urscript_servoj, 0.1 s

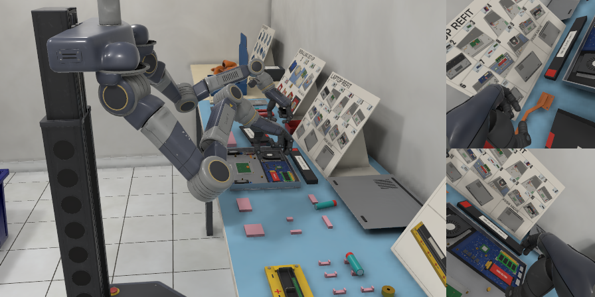R joints 20 49 -71 107 10 -93 57, 499 -22 96, 15 0 -99, 99 6 15, 68, tips 15 5 124, 24 89 125, 6 88 125, -10 40 66, -22 39 59. L joints 49 57 -45 65 60 -78 -35, 601 349 71, -1 0 -100, -86 51 1, 10, tips 18 -29 107, 17 -65 108, 6 -44 74, -10 -40 66, -22 -39 59. Torso joints 530. Base. Camera 219 -1321 620, 9 93 -36, 100 -10 0
servoj([0.3456, 0.8481, -1.2459, 1.8618, 0.1678, -1.6166, 0.9887]) # right
rq_move(74) # right
set_thumb([0.015, 0.005, 0.124]) # right
set_index([0.024, 0.089, 0.125]) # right
set_middle([0.006, 0.088, 0.125]) # right
set_ring([-0.010, 0.040, 0.066]) # right
set_little([-0.022, 0.039, 0.059]) # right
servoj([0.8491, 0.9876, -0.7845, 1.1418, 1.0480, -1.3623, -0.6184]) # left
rq_move(229) # left
set_thumb([0.018, -0.029, 0.107]) # left
set_index([0.017, -0.065, 0.108]) # left
set_middle([0.006, -0.044, 0.074]) # left
set_ring([-0.010, -0.040, 0.066]) # left
set_little([-0.022, -0.039, 0.059]) # left
set_torso([0.530])
set_base([0.000, 0.000, 0.0000])

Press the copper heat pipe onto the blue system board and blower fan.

servoj([0.5511, 0.8171, -1.2606, 1.9682, 0.2548, -1.5966, 0.8507]) # right
rq_move(73) # right
set_middle([0.006, 0.089, 0.125]) # right
set_ring([-0.010, 0.041, 0.066]) # right
set_little([-0.021, 0.039, 0.059]) # right
servoj([0.7518, 1.0366, -0.7746, 0.9697, 1.0890, -1.2967, -0.7187]) # left
rq_move(228) # left
set_index([0.018, -0.064, 0.108]) # left
set_little([-0.021, -0.039, 0.059]) # left
set_base([0.000, 0.000, 0.0001])
